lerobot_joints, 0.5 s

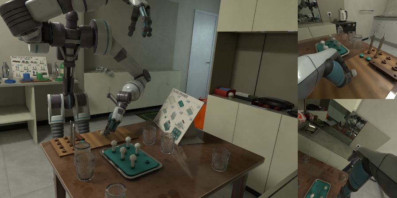R joints 107 13 -63 96 57 -109 70, 683 123 621, 0 0 -100, 100 0 0, 119, tips 21 -14 152, 30 130 154, 6 130 155. L joints -5 54 -27 132 29 -39 47, 352 128 46, -12 -47 -87, -98 21 2, 1, tips 22 -42 153, 24 -73 155, 9 -55 79. Torso joints 536. Base. Camera 1494 -330 572, -81 53 -24, 53 85 7
{"right_j1.pos": 107.1, "right_j2.pos": 12.9, "right_j3.pos": -63.4, "right_j4.pos": 96.4, "right_j5.pos": 57.3, "right_j6.pos": -108.6, "right_j7.pos": 70.1, "right_grip.pos": 100, "right_thumb_x.pos": 21.3, "right_thumb_y.pos": -13.6, "right_thumb_z.pos": 151.9, "right_index_x.pos": 29.9, "right_index_y.pos": 129.6, "right_index_z.pos": 153.6, "right_middle_x.pos": 5.7, "right_middle_y.pos": 130.3, "right_middle_z.pos": 154.5, "left_j1.pos": -5.0, "left_j2.pos": 53.6, "left_j3.pos": -27.3, "left_j4.pos": 131.8, "left_j5.pos": 29.4, "left_j6.pos": -39.4, "left_j7.pos": 47.1, "left_grip.pos": 1, "left_thumb_x.pos": 21.6, "left_thumb_y.pos": -42.5, "left_thumb_z.pos": 153.0, "left_index_x.pos": 24.4, "left_index_y.pos": -72.8, "left_index_z.pos": 154.6, "left_middle_x.pos": 8.8, "left_middle_y.pos": -55.3, "left_middle_z.pos": 78.9, "t1.pos": 536.3, "forward.pos": 0.0, "left.pos": 0.0, "turn_left.pos": 0.0}

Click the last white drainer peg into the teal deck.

{"right_j1.pos": 107.1, "right_j2.pos": 12.9, "right_j3.pos": -63.4, "right_j4.pos": 96.4, "right_j5.pos": 57.3, "right_j6.pos": -108.6, "right_j7.pos": 70.1, "right_grip.pos": 100, "right_thumb_x.pos": 21.2, "right_thumb_y.pos": -13.5, "right_thumb_z.pos": 151.9, "right_index_x.pos": 30.0, "right_index_y.pos": 129.5, "right_index_z.pos": 153.6, "right_middle_x.pos": 5.7, "right_middle_y.pos": 130.2, "right_middle_z.pos": 154.5, "left_j1.pos": -5.1, "left_j2.pos": 53.1, "left_j3.pos": -27.9, "left_j4.pos": 130.4, "left_j5.pos": 29.2, "left_j6.pos": -38.2, "left_j7.pos": 46.4, "left_grip.pos": 0, "left_thumb_x.pos": 24.7, "left_thumb_y.pos": -54.9, "left_thumb_z.pos": 149.6, "left_index_x.pos": 25.7, "left_index_y.pos": -60.6, "left_index_z.pos": 150.0, "left_middle_x.pos": 8.8, "left_middle_y.pos": -55.3, "left_middle_z.pos": 78.8, "t1.pos": 536.3, "forward.pos": -0.2, "left.pos": -0.1, "turn_left.pos": 0.0}
